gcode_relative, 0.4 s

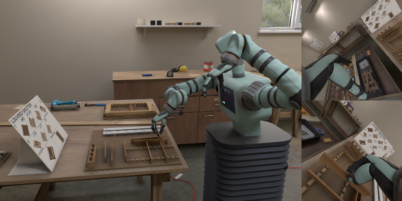R 513 113 930, 0 0 -100, 100 0 0, 1, tips 12 32 104, 20 45 106, 6 46 105. L 342 375 1200, 0 0 -100, -94 -34 1, 81, tips 13 10 103, 18 -89 104, 3 -90 105. Base. Camera 709 1282 1441, -13 -95 -28, -99 13 0

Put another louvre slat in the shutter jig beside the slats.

T1 G91 G1 X15.3 Y-49.4 Z-0.1 A0.4 B-2.5 C-0.7 S0.0
T2 G91 G1 X-0.1 Y0.3 Z-0.1
